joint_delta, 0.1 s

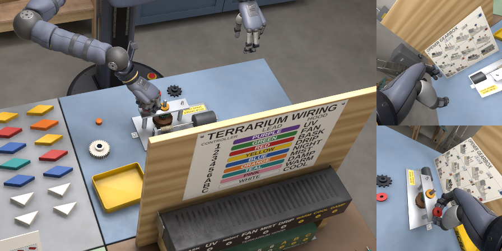R joints 86 50 -85 96 89 -55 -2, 587 -170 121, 0 0 -100, 68 73 0, 22, tips 15 28 124, 24 65 125, 7 64 125, -10 42 56, -22 41 51. L joints 100 36 -69 94 69 -96 53, 591 152 326, 0 0 -100, -100 0 0, 58, tips 15 -10 124, 24 -83 126, 6 -83 125, -10 -41 66, -22 -39 60. Torso joints 623. Camera 1674 -745 1571, -52 36 -78, 43 89 13

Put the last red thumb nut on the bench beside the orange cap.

R518499487499512497497485t501511497i499494498m500495498r500500500l501500500 L483457485508475508544501t500500500i500500500m500500500l501501500
